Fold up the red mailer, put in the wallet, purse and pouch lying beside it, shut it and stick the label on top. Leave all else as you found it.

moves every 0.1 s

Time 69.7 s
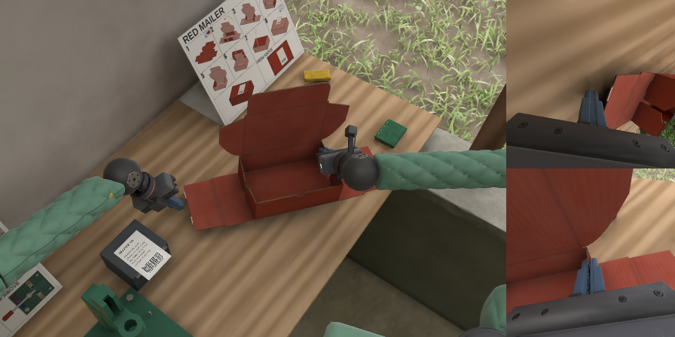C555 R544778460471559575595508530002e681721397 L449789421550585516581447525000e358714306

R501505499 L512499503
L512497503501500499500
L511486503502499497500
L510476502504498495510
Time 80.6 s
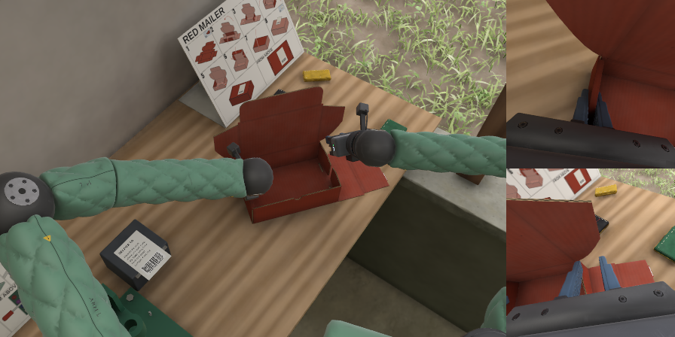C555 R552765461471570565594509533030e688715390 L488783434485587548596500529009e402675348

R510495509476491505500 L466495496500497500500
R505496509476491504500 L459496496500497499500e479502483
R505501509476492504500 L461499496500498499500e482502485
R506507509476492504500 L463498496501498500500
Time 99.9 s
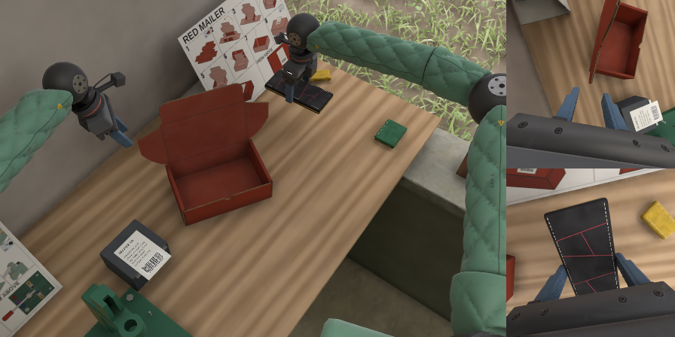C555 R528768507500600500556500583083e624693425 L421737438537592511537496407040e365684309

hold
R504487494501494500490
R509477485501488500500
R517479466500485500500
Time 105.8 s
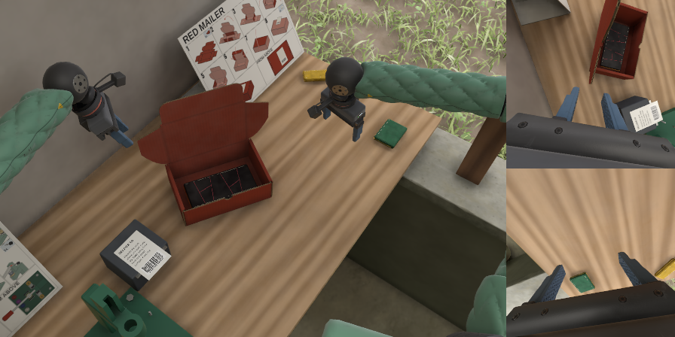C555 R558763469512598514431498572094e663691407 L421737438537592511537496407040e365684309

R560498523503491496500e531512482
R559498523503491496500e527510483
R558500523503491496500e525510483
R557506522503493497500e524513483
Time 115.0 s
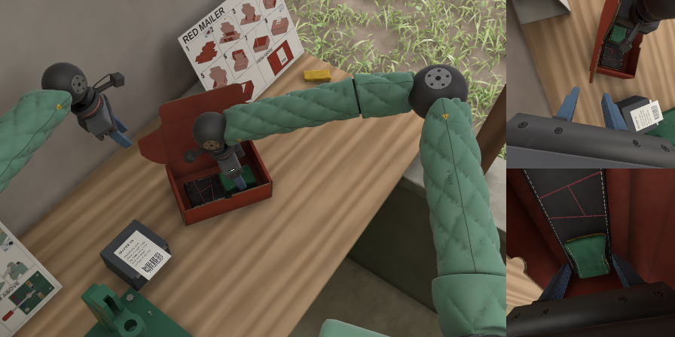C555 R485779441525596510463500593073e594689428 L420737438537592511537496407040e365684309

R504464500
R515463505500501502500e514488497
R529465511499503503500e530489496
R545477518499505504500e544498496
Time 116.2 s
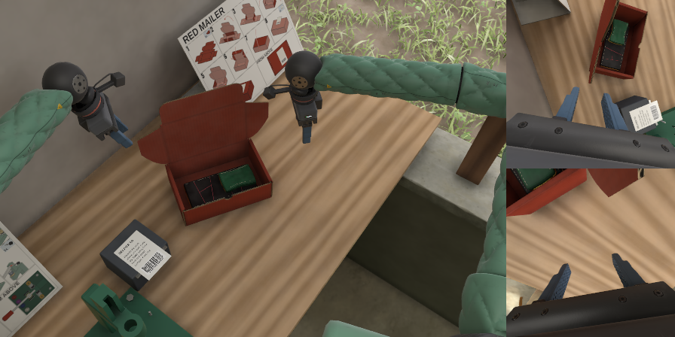C555 R530762468506600501485500599073e643691418 L421737438537592511537496407040e365684309

R489499558499507506500e470508513
R482498559e458507516
R484497558e451507517
R492497559
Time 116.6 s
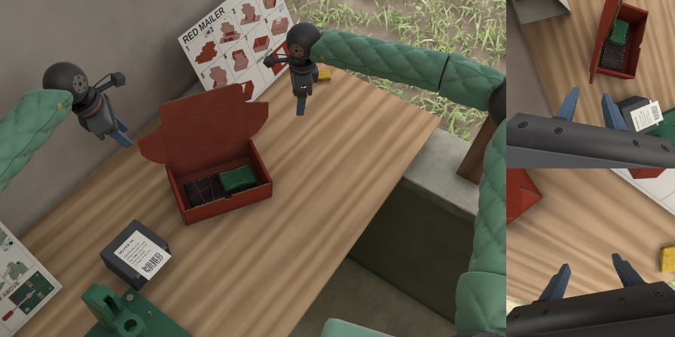C555 R527763493501600499491501600073e632693422 L421737438537592511537496407040e365684309

R502497561
R514498559501501501500
R522499556
R528498554501500500500
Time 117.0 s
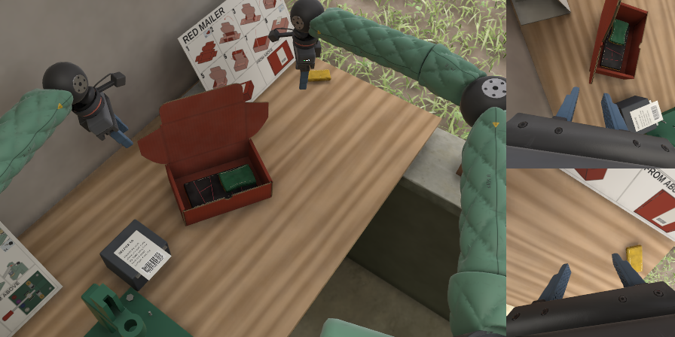C555 R532762518500600499492501600073e621697426 L421737438537592511537496407040e365684309

R530500554
R529507551
R527518546
R518536530
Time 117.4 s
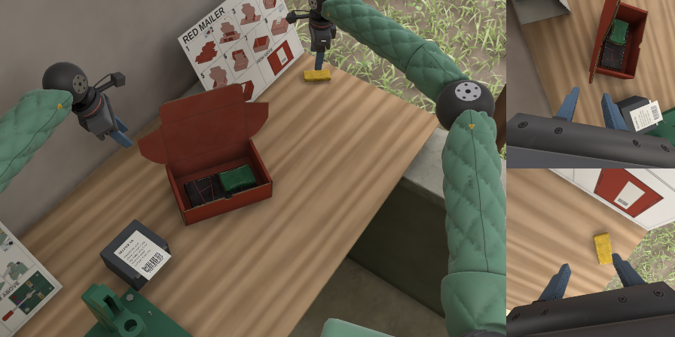C555 R544766540500600499492501600073e609703429 L421737438537592511537496407040e365684309

R507547513
R501534502
R499512498
hold
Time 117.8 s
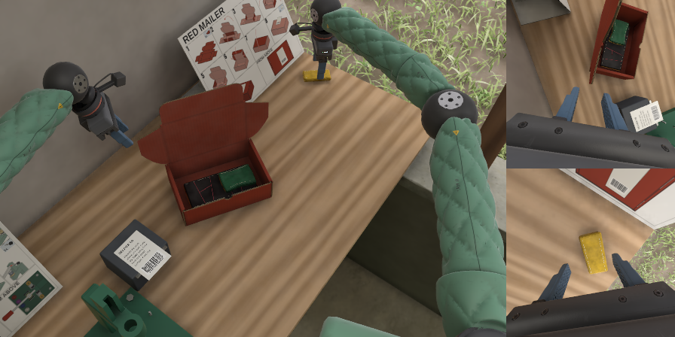C555 R547780543500600500492500600073e606710430 L421737438537592511537496407040e365684309

hold
R498508502
R497518505
R498521504
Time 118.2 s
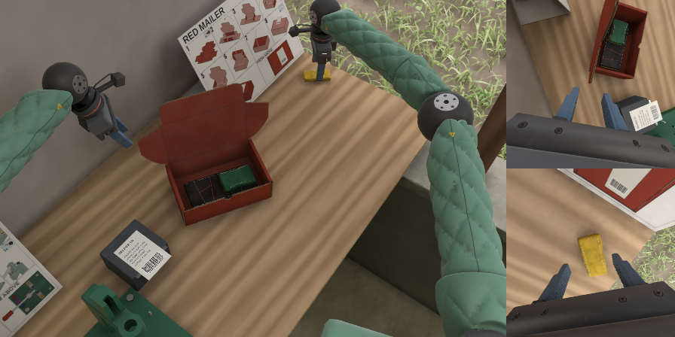C555 R546783545500600500492500600073e603713431 L421737438537592511537496407040e365684309

R500514500
R501510498
R501508497
R500505497
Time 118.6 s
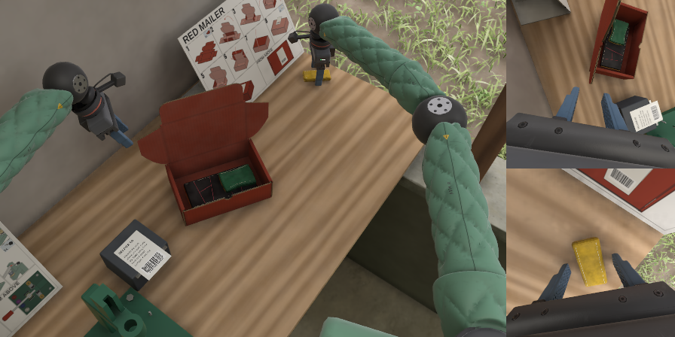C555 R546789545500600500492500600073e602716431 L421737438537592511537496407040e365684309

hold
hold
R500498498500500500461
hold
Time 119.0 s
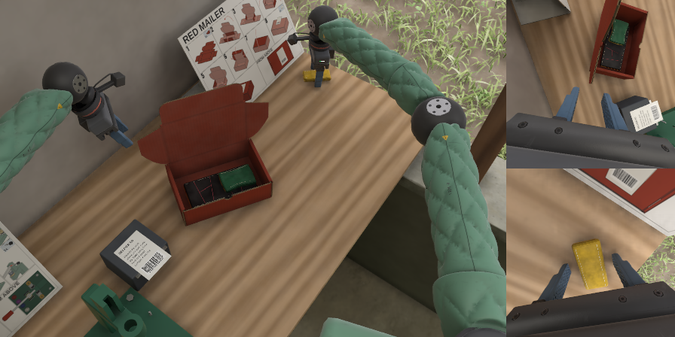C555 R546790545500600500492500600067e601716431 L421737438537592511537496407040e365684309

hold
hold
R501498498500500500497
hold
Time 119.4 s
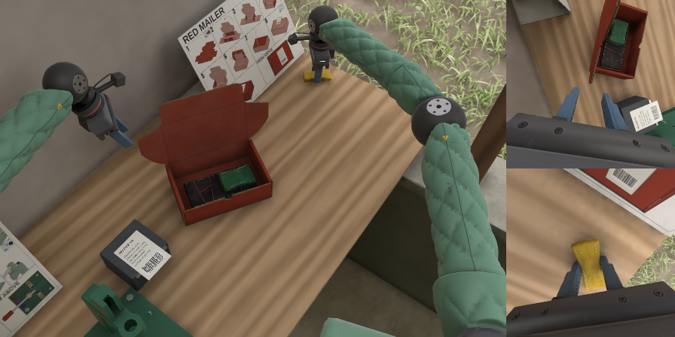C555 R546790545500600500492500600034e602716431 L421737438537592511537496407040e365684309

R500498498
hold
hold
hold
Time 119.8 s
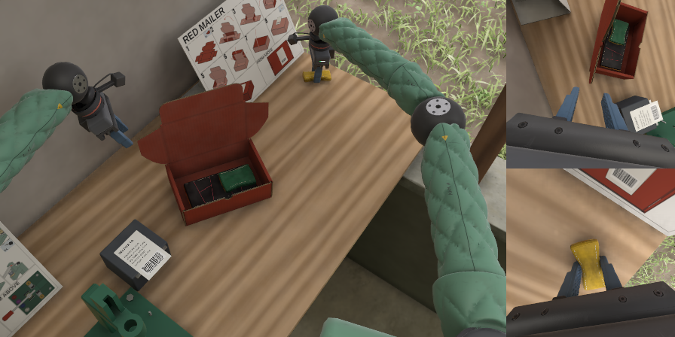C555 R546790545500600500492500600033e601717431 L421737438537592511537496407040e365684309

hold
R501483497
R501469497
R501461498
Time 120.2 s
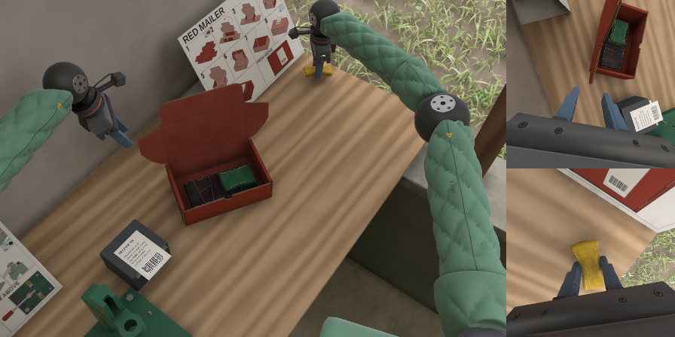C555 R546785545500600500492500600033e603714431 L421737438537592511537496407040e365684309

R501462498
R501462498
R501465498
R501478498
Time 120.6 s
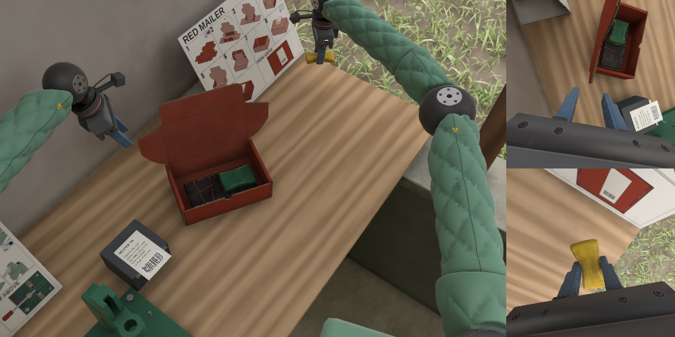C555 R546769545500600500492500600033e603707430 L421737438537592511537496407040e365684309

R501490498
hold
R500498498501500500500
R500498498
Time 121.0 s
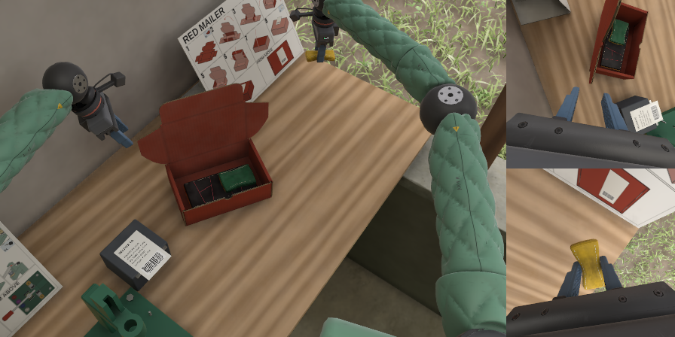C555 R546769545500600500492500600033e604706430 L421737438537592511537496407040e365684309

hold
hold
hold
R500498497
R499498497
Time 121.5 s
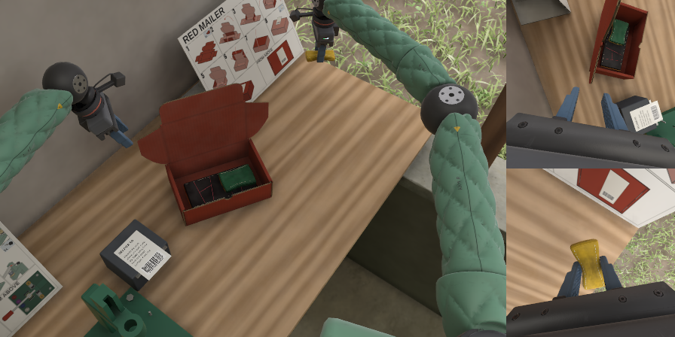C555 R546769545500600500492500600033e604706430 L421737438537592511537496407040e365684309

hold
hold
hold
R491486482500499500500
R482477465500498500500
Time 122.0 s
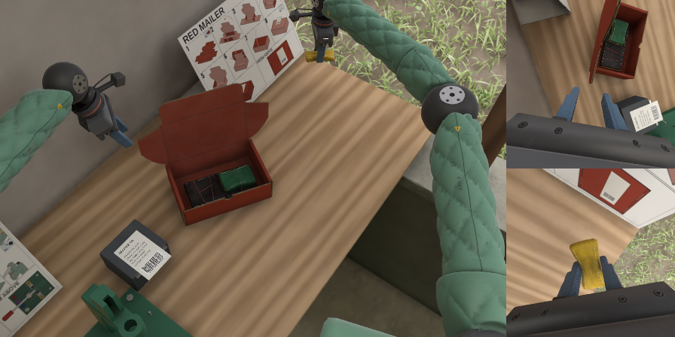C555 R545768543500600500491500600033e606705430 L421737438537592511537496407040e365684309

R475478451500496500500
R471489445500496500500
R469496443500496500500e510494498
R469498442499497500500
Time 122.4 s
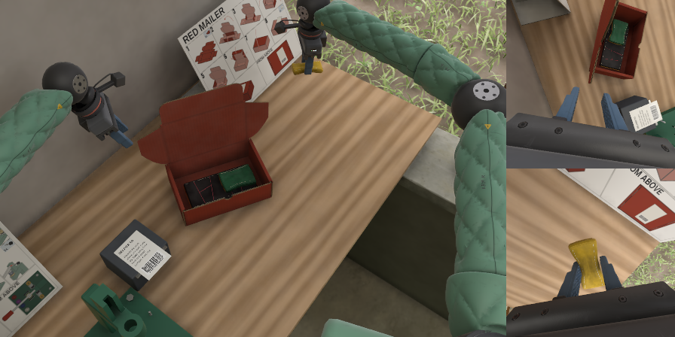C555 R535762525500600501487499599033e619699427 L421737437537592511537496407040e365684309

R475499440499497500500
R482499438499496500500
R493498435499496501500
R502498434499496501500e525499493
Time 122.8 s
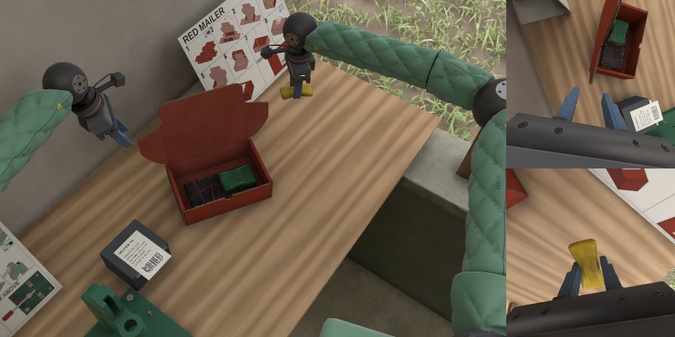C555 R525762498500600501481499598033e630696424 L421737438537592511537496407040e365684309

R512498437500497500500e531500490
R516498437500496500500e529500490
R510499438499496500500e522502492
R498499438499496500500e510501496
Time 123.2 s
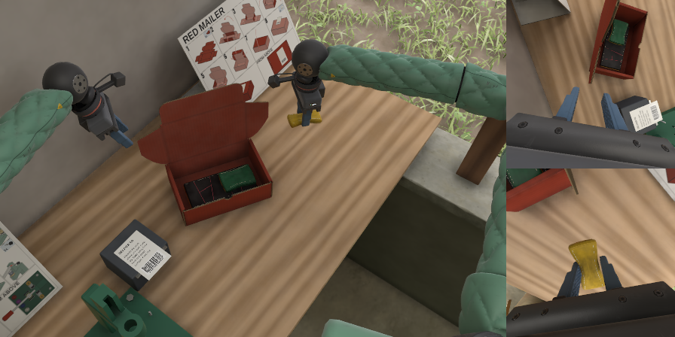C555 R530762472500600501476499597033e645695418 L421737438537592511537496407040e365684309

R477499444499497500500e490499504
R460499453499497500500e469498512
R446499462499496500500e453497517
R442499469499496500500e445498518
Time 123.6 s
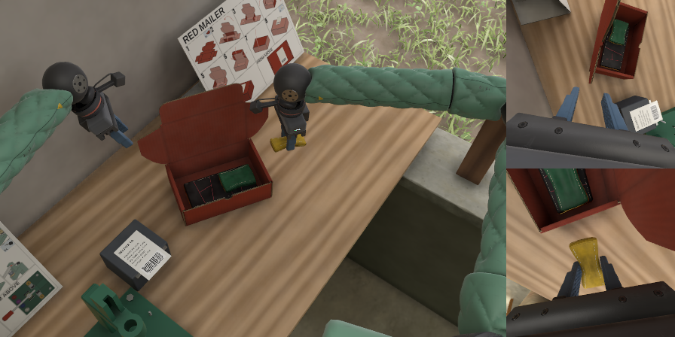C555 R516762453500600501471499596033e637693420 L421737438537592511537496407040e365684309

R442498474500496500500e443498516
R441498473500496500500e439499515
R441498473500496500500e440499512
R442498474500497501500e438501510
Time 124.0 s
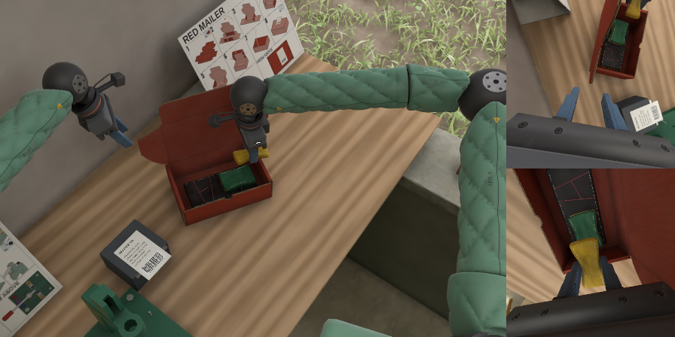C555 R491762443501600500466500594033e616690426 L421737438537592511537496407040e365684309

R441499474500497501500e438501507
R444502475
R451513478500498500500
R462524482
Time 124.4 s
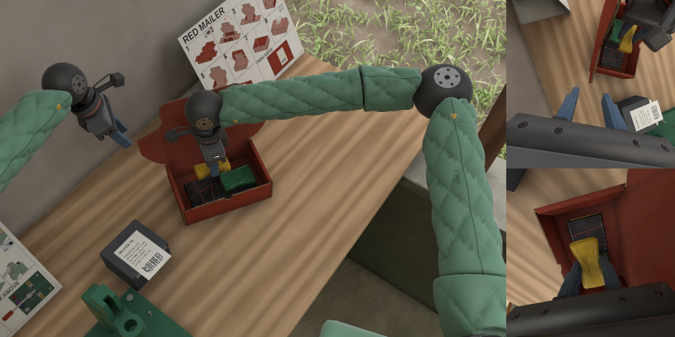C555 R468765433501600500463500593033e593690428 L420737438537592511537496407040e365684309

R479528490500500501500
R493526496
R502524500
R502522500
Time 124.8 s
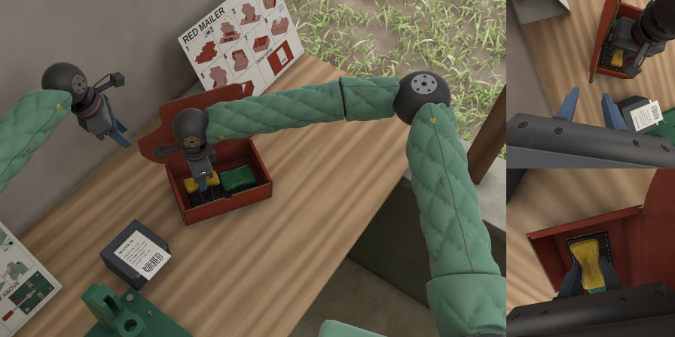C555 R462776431500600500463500593033e587696429 L421737438537592511537496407040e365684309

R501518500
R501513499e492509501
R501511499
R501509499500500500520
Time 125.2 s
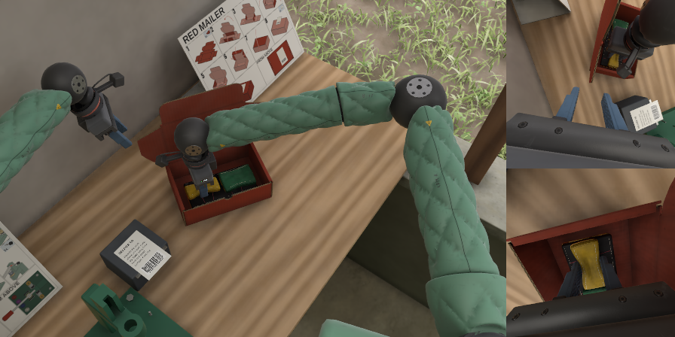C555 R462783431500600500463500593033e586699430 L420737438537592511537496407040e365684309

R502506500
hold
hold
hold
hold
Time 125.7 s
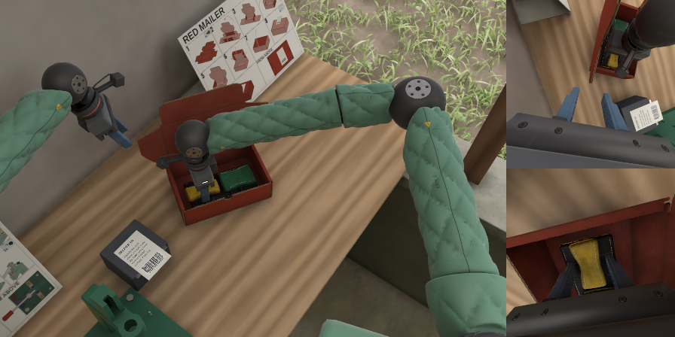C555 R462785431500600500463500593053e585700430 L420737438537592511537496407040e365684309

hold
hold
R502499500
hold
R502499500
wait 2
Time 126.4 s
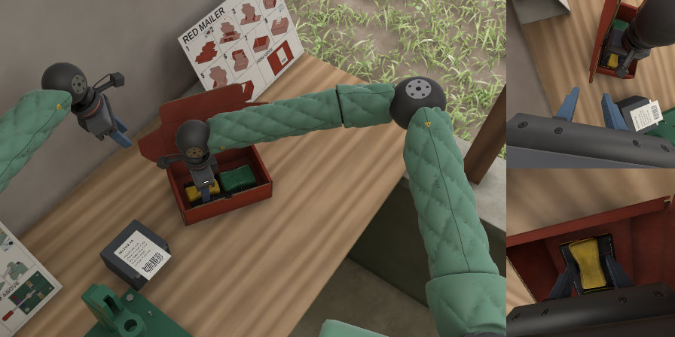C555 R462785431500600500463500593053e586700430 L420737438537592511537496407040e365684309

R501484499
R501469499
R501460499
R502458499
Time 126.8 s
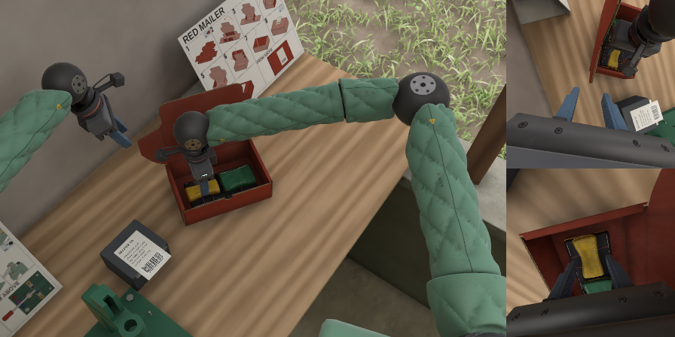C555 R462776431500600500463500593053e587696429 L420737438537592511537496407040e365684309

R502451500
R502442500e500476495
R505438502499500503500e506477495
R511438505498500505487
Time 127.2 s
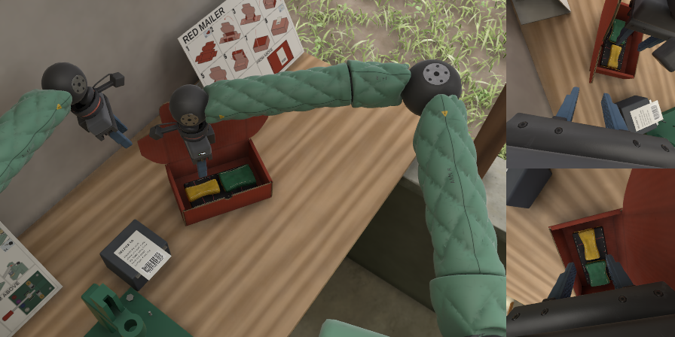C555 R462757431500600500463500593053e590685427 L420737438537592511537496407040e365684309

R527452512496500507500
R540466519495500508500
R550481526495501508500
R553490527496500508500e553515497
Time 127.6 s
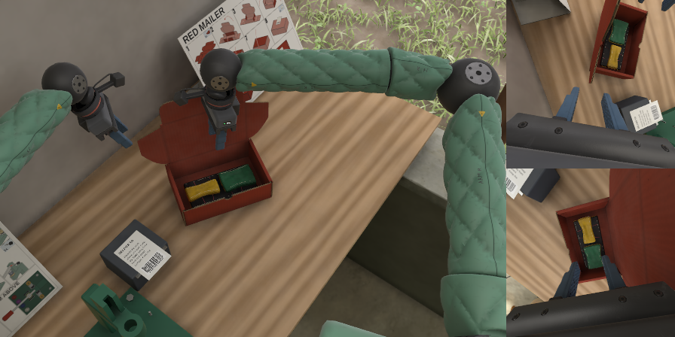C555 R477738439488599494463501593040e609685426 L421737438537592511537496407040e365684309

R554496528496500508500
R554496527496500508500
R554498527495500507500
R554498528495500507500e547520489
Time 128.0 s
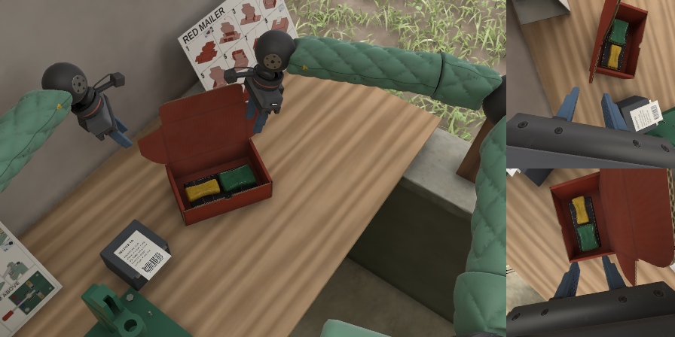C555 R499737450477597489463502593040e634692422 L421737438537592511537496407040e365684309

R549497529496500508500
R539497532496501507500
R515498542497500505500
R491498547e470507513
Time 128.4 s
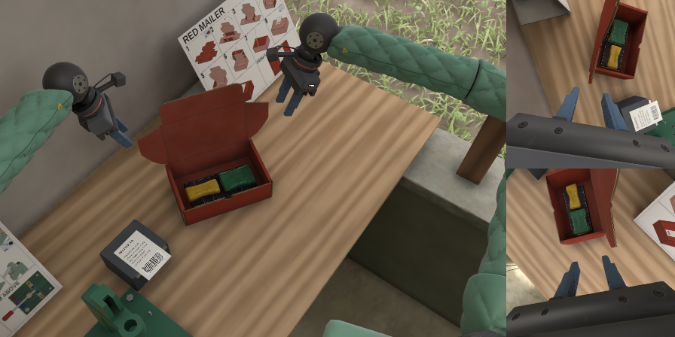C555 R515737465467593483463504593040e646698418 L421737438536593511537496407040e365684309

R483499531500500501500e468502513
Re481499507
R499497499
hold
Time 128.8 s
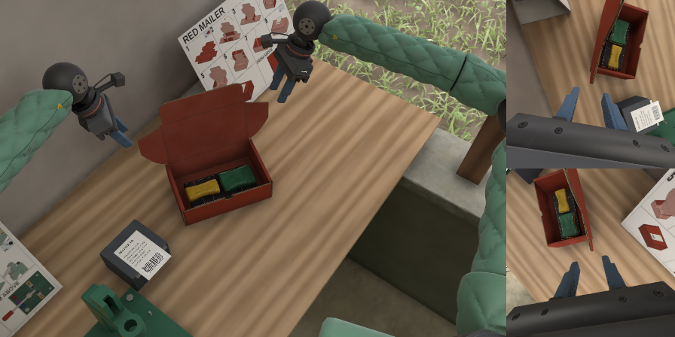C555 R511737473466593483463504593040e641697420 L421738438537592511537496407040e365684309

hold
hold
R498500500
R496500499
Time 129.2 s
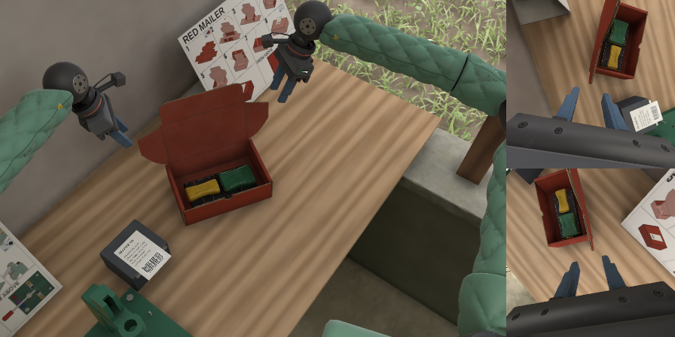C555 R511737473466593483463503593040e640697420 L421737438537592511537496407040e365684309

hold
hold
hold
hold
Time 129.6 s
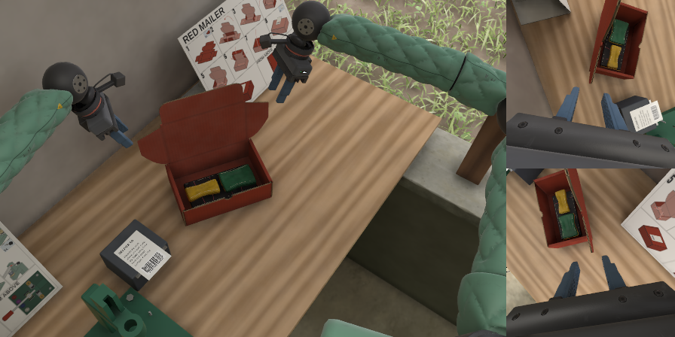C555 R510737473466593483463503593040e640697420 L421737438537592511537496407040e365684309

hold
Re490495503
Re491486501
Re490480500
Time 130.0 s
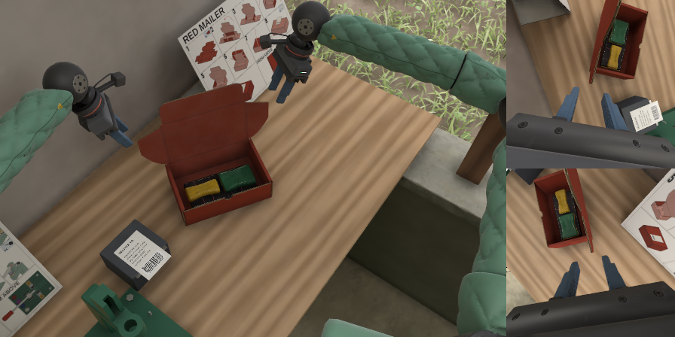C555 R510737473466593483463504593040e640694420 L421737438537592511537496407040e365684309

Re490481500
Re490484500
hold
hold
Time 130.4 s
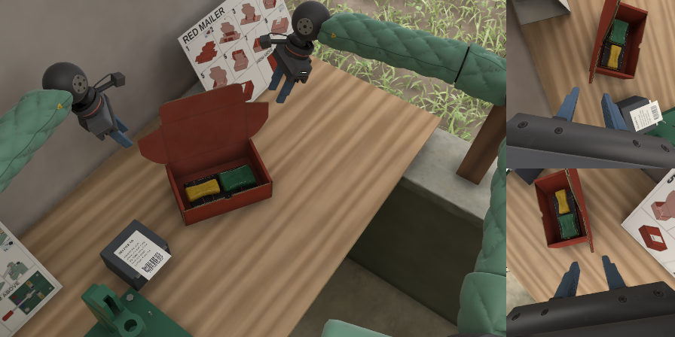C555 R510737473466593483463503593040e639687418 L421737438537592511537496407040e365684309

hold
R498507498500500500490 L504506499500500500490
R496515497 L508514499
R494519496 L509519499
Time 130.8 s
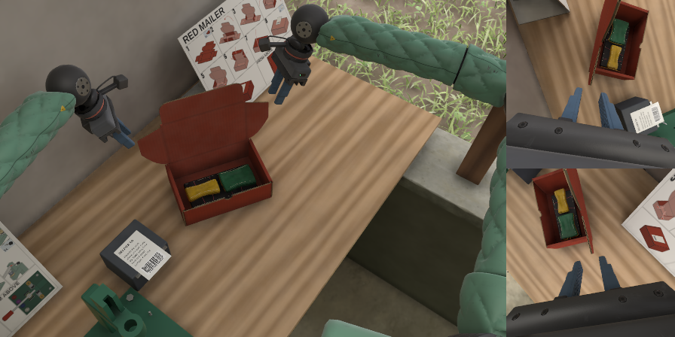C555 R509740472466593483463504593030e639688419 L422740438537592511537496407030e365685310

R494518496 L508519500
R494518496 L507518500
R493518495 L508518501
R493517495e487507506 L508517501
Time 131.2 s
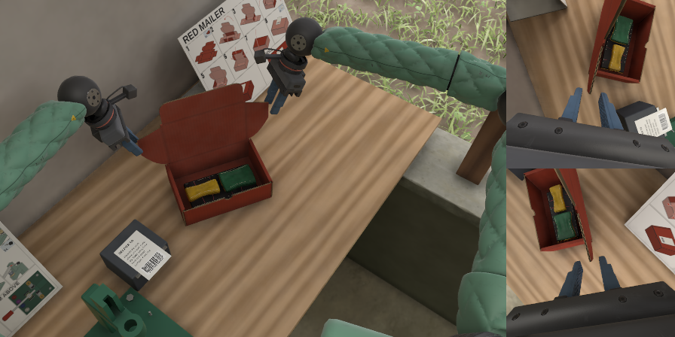C555 R507748471466593483463503593030e638692420 L425748439537592511537496407030e365689311

R493516495500500500470 L508517501500500501470
R496510496 L504510500
hold
hold
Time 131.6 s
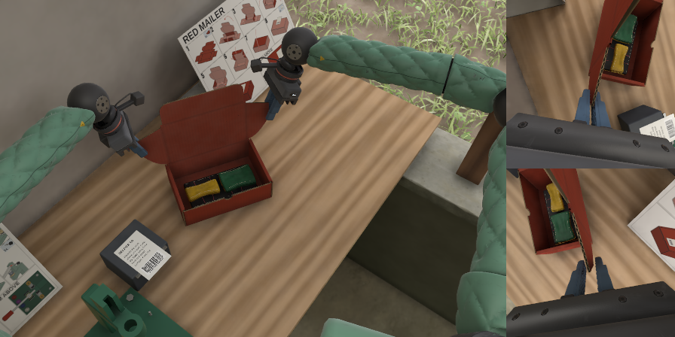C555 R505754470466593483463504593007e637692421 L427753439536593511537496407003e365690313

hold
hold
R499498499
hold
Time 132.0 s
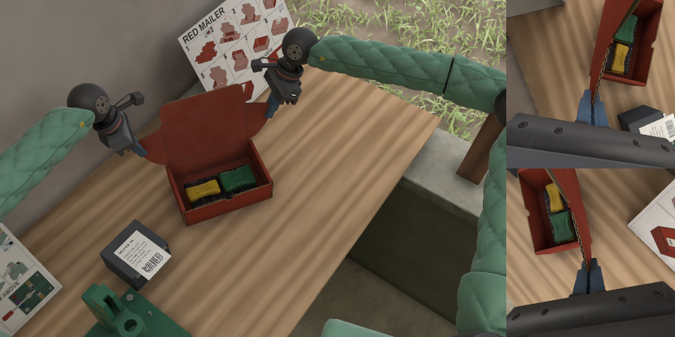C555 R505753470466593483463503593002e637692421 L428753439536593511537496407002e365690313

R500498498501501500500 L500499498500498500500
R502498493502509500500 L503498493501490500500e500496498
R503498487503519500500 L506498488503481501500
R504498483503524501500 L508498485503476501500
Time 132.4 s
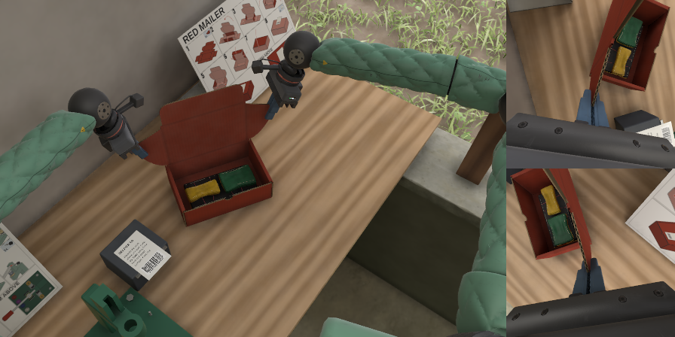C555 R506754469464593489475501597002e640691419 L428753437533593517549498413002e364687309

R503498483503525501500 L510498486503475501500
R501499484503525501500e506489495 L510499488503475501500
R500500485503525502500e502487496 L511500489503475500500
R499501484504525502500 L511501489504476500500
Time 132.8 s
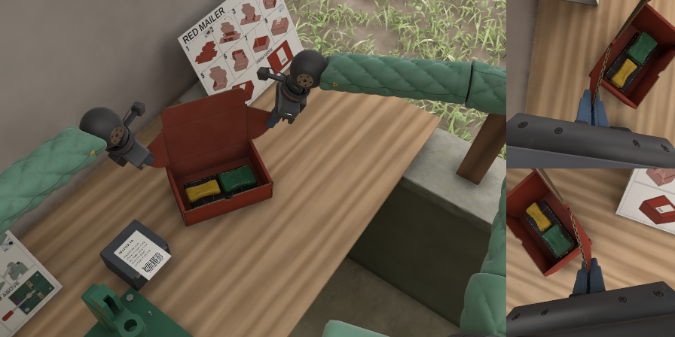C555 R507753462461592507510497599002e646686415 L432753432523592532577503436002e363680302

R498501483504525503500 L512501489505476501500
R497501483505524504500 L513502490506476501500e508482503
R497502484505524504500 L514502491506476500500e510482507
R496503485504524505500 L514503492507476499500
